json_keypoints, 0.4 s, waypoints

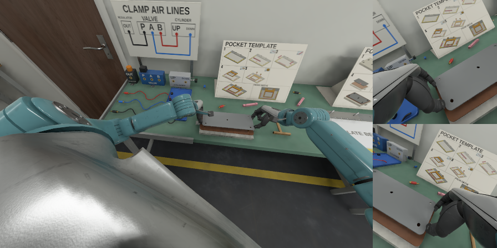R 602 13 51, -14 28 -95, 86 51 2, 22, tips 14 21 124, 15 73 125, 7 43 73. L 472 230 50, 17 -25 -95, -86 -52 -2, 25, tips 15 -19 124, 15 -74 125, 7 -43 74. Base. Head 38 54. Camera 114 45 536, 46 36 -81, 62 -78 0
{"right": {"points": [618.9, -20.3, 164.9, 584.1, 2.2, 50.4, 620.1, 23.6, 51.3], "thumb": [13.6, 21.3, 123.8], "index": [14.9, 73.2, 125.2], "middle": [6.6, 43.2, 72.6]}, "left": {"points": [450.9, 259.3, 164.2, 452.5, 218.2, 49.2, 490.6, 241.3, 50.2], "thumb": [15.2, -19.3, 124.3], "index": [15.2, -74.4, 125.0], "middle": [6.7, -43.5, 73.7]}, "base": [0.0, 0.0, 0.000], "head": [0.669, 0.943]}

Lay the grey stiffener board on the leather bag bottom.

{"right": {"points": [613.5, -19.6, 156.5, 578.9, 4.8, 42.2, 615.4, 26.4, 43.7], "thumb": [14.8, 20.3, 124.0], "index": [15.6, 73.2, 125.3], "middle": [6.6, 43.2, 72.8]}, "left": {"points": [448.6, 257.1, 160.1, 451.0, 217.3, 44.8, 489.0, 239.7, 46.2], "thumb": [19.2, -19.1, 124.5], "index": [15.2, -74.2, 125.7], "middle": [6.6, -43.5, 73.0]}, "head": [0.668, 0.942]}
